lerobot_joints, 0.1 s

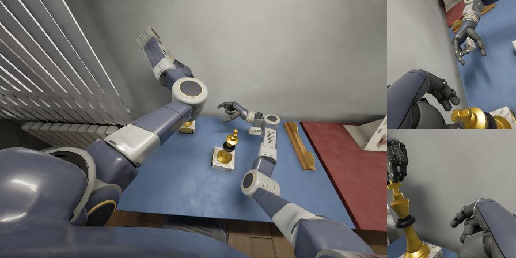R joints -10 41 26 49 64 -77 -38, 611 5 959, -17 85 -50, 84 39 38, 39, tips 15 9 124, 15 84 125, 7 43 74, -10 40 66, -21 39 60. L joints -16 90 78 58 -46 -109 -99, 606 205 1078, 0 0 -100, -39 92 0, 23, tips 15 -28 124, 23 -66 126, 6 -65 125, -9 -40 65, -21 -39 60. Torso joints 621. Base. Head 16 54. Camera 107 20 1473, 57 16 -81, 27 -96 0
{"right_j1.pos": -10.2, "right_j2.pos": 41.1, "right_j3.pos": 25.6, "right_j4.pos": 49.1, "right_j5.pos": 64.2, "right_j6.pos": -76.7, "right_j7.pos": -38.1, "right_grip.pos": 41, "right_thumb_x.pos": 15.0, "right_thumb_y.pos": 9.4, "right_thumb_z.pos": 124.5, "right_index_x.pos": 15.4, "right_index_y.pos": 84.2, "right_index_z.pos": 125.4, "right_middle_x.pos": 6.6, "right_middle_y.pos": 43.3, "right_middle_z.pos": 74.3, "right_ring_x.pos": -10.0, "right_ring_y.pos": 40.5, "right_ring_z.pos": 65.8, "right_little_x.pos": -21.1, "right_little_y.pos": 38.9, "right_little_z.pos": 59.5, "left_j1.pos": -16.4, "left_j2.pos": 89.6, "left_j3.pos": 78.4, "left_j4.pos": 58.0, "left_j5.pos": -46.2, "left_j6.pos": -108.6, "left_j7.pos": -98.9, "left_grip.pos": 24, "left_thumb_x.pos": 14.9, "left_thumb_y.pos": -27.7, "left_thumb_z.pos": 124.5, "left_index_x.pos": 23.4, "left_index_y.pos": -66.1, "left_index_z.pos": 125.8, "left_middle_x.pos": 5.9, "left_middle_y.pos": -65.2, "left_middle_z.pos": 125.0, "left_ring_x.pos": -9.5, "left_ring_y.pos": -40.3, "left_ring_z.pos": 65.3, "left_little_x.pos": -21.3, "left_little_y.pos": -39.0, "left_little_z.pos": 59.6, "t1.pos": 621.0, "forward.pos": 0.0, "left.pos": 0.0, "turn_left.pos": 0.0, "pan.pos": 15.5, "tilt.pos": 53.5}

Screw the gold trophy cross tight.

{"right_j1.pos": -10.3, "right_j2.pos": 41.2, "right_j3.pos": 25.6, "right_j4.pos": 49.1, "right_j5.pos": 64.2, "right_j6.pos": -76.7, "right_j7.pos": -38.0, "right_grip.pos": 41, "right_thumb_x.pos": 15.1, "right_thumb_y.pos": 9.1, "right_thumb_z.pos": 124.5, "right_index_x.pos": 15.4, "right_index_y.pos": 84.4, "right_index_z.pos": 125.4, "right_middle_x.pos": 6.6, "right_middle_y.pos": 43.3, "right_middle_z.pos": 74.4, "right_ring_x.pos": -10.0, "right_ring_y.pos": 40.5, "right_ring_z.pos": 65.8, "right_little_x.pos": -20.8, "right_little_y.pos": 39.0, "right_little_z.pos": 58.9, "left_j1.pos": -26.5, "left_j2.pos": 88.9, "left_j3.pos": 78.3, "left_j4.pos": 74.7, "left_j5.pos": -48.6, "left_j6.pos": -96.8, "left_j7.pos": -80.7, "left_grip.pos": 24, "left_thumb_x.pos": 15.0, "left_thumb_y.pos": -27.5, "left_thumb_z.pos": 124.4, "left_index_x.pos": 23.4, "left_index_y.pos": -66.2, "left_index_z.pos": 125.8, "left_middle_x.pos": 5.9, "left_middle_y.pos": -64.5, "left_middle_z.pos": 125.0, "left_ring_x.pos": -9.5, "left_ring_y.pos": -40.4, "left_ring_z.pos": 64.8, "left_little_x.pos": -21.3, "left_little_y.pos": -39.3, "left_little_z.pos": 59.1, "t1.pos": 620.2, "forward.pos": 0.1, "left.pos": -0.1, "turn_left.pos": 0.0, "pan.pos": 15.5, "tilt.pos": 53.5}
